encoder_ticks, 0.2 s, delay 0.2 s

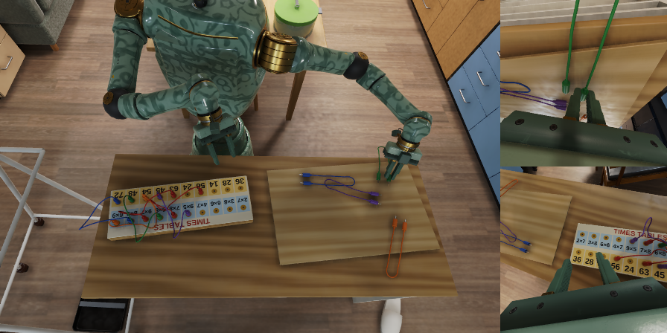R joints 77 -10 -72 103 85 -116 -92, 374 189 1081, 37 42 -83, 76 -65 1, 45. L joints 125 132 -112 73 -105 78 100, 144 747 913, 50 3 -86, -6 100 0, 12. Torso joints 353. Base. Camera 763 375 1849, -45 -12 -89, -33 94 4
2923,1936,1233,3224,3018,733,1002,45,3471,3555,769,2878,853,2939,3186,12,353,0,0,2048

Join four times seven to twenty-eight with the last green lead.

2917,1938,1230,3223,3011,737,997,45,3292,3483,941,2896,839,3104,3130,0,356,0,0,2048
